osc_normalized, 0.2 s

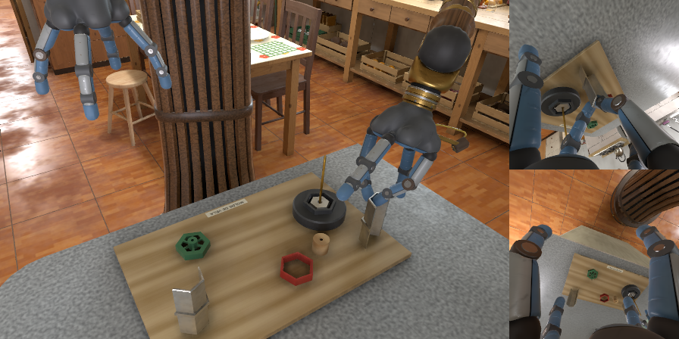R 577 -158 1240, 0 0 -100, 0 100 0, 195, tips 0 -110 179, 109 0 179, 0 109 179, -109 0 179. L 734 331 1054, 28 -38 -88, 81 59 0, 0, tips 0 8 178, 130 0 171, 0 -9 178, -132 0 169. Camera 1278 39 1522, -81 9 -58, 11 99 0

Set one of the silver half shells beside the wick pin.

[0.000, 0.000, 0.000, 0.000, 0.000, 0.000, -1.00, 0.000, 0.000, 0.000, 0.000, 0.000, 0.000, 0.000, 0.000, 0.000, 0.000, 0.000, 0.000, 0.000, 0.000, 0.000, 0.000, 0.000, 0.000, 1.00, 0.000, 0.000, 0.000, -0.010, 0.000, 0.002, 0.000, 0.000, 0.000, 0.007, 0.000, 0.006]
